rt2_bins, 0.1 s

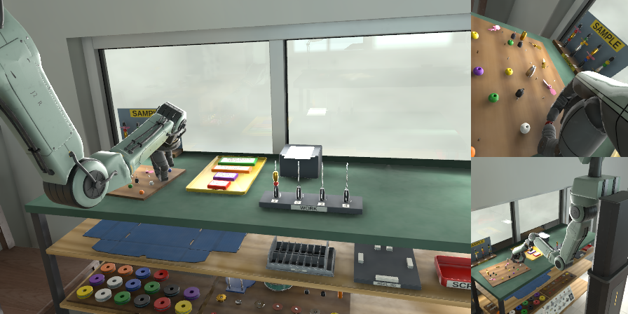R 632 62 10, 4 5 -100, 72 69 6, 0, tips 23 42 129, 24 68 131, 8 52 85, -14 48 76. Base. Camera -364 -591 466, 88 35 -32, 35 -94 -6

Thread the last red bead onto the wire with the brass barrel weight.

0 128 128 128 128 128 128 255 128 128 128 128 128 128 128 128 128 128 128 128 128 128 128
